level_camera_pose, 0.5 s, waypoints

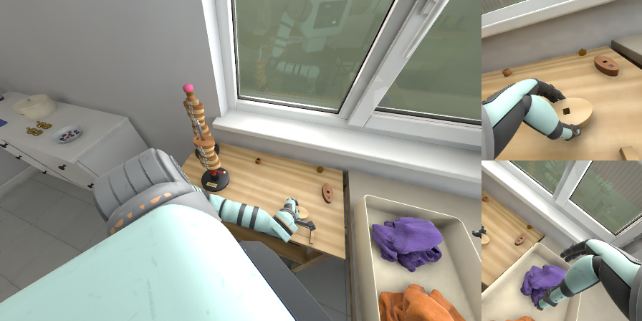R 466 375 48, -19 98 8, 35 0 94, 77, tips 12 -5 105, 18 84 105, 4 84 105. L 204 661 253, 51 86 1, 1 0 -100, 49, tips 13 -10 105, 18 -71 106, 3 -73 105. Base. Head 51 49. Camera 678, -4 78 63, 100 5 0
R616594262481598508535500594077t500500500i500500500m500500500 L551665313551586501501500400049t500500500i500500500m500500500 B500500500 E500500

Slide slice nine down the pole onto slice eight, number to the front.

Ri500501500 L550658314551586501501500400034t501480497i499514498m500508499
